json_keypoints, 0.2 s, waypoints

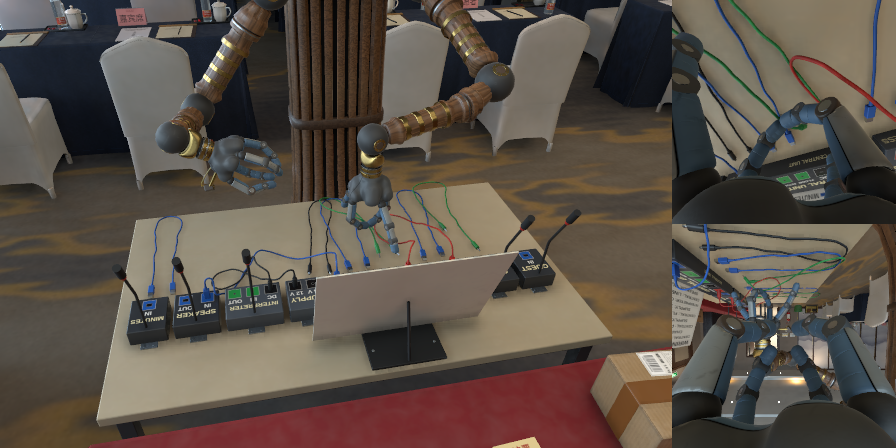R 530 -307 223, 0 88 -48, -71 34 62, 37, tips 0 -29 179, 29 0 178, 0 28 178, -29 0 179. L 611 -46 62, 1 0 -100, -36 93 -1, 0, tips 0 6 163, 129 0 170, 0 -10 163, -127 0 171. Base. Camera 1771 -372 965, -79 16 -60, 19 98 0
{"right": {"points": [529.4, -412.0, 280.8, 550.1, -316.6, 205.3, 509.6, -296.9, 241.0], "thumb": [0.0, -28.6, 179.0], "index": [28.6, -0.2, 178.4], "middle": [0.3, 28.5, 178.5], "ring": [-28.7, -0.2, 179.1]}, "left": {"points": [610.6, -45.6, 182.3, 607.7, -36.9, 62.2, 614.9, -55.5, 62.3], "thumb": [0.0, 6.1, 163.1], "index": [128.5, 0.0, 169.7], "middle": [0.0, -9.6, 162.7], "ring": [-127.4, 0.1, 171.4]}, "base": [0.0, 0.0, 0.000]}

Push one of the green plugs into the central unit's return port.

{"right": {"points": [529.6, -411.9, 281.0, 550.2, -316.5, 205.5, 509.8, -296.9, 241.0], "index": [28.7, -0.3, 178.4], "middle": [0.4, 28.5, 178.4], "ring": [-29.0, -0.2, 179.2]}, "left": {"points": [596.9, -48.3, 217.4, 593.7, -38.5, 97.4, 600.5, -57.3, 97.4], "thumb": [0.0, -6.0, 152.3], "index": [121.5, 0.0, 173.7], "middle": [0.3, 9.7, 146.4], "ring": [-121.0, 0.0, 175.4]}, "base": [0.0, 0.1, 0.000]}
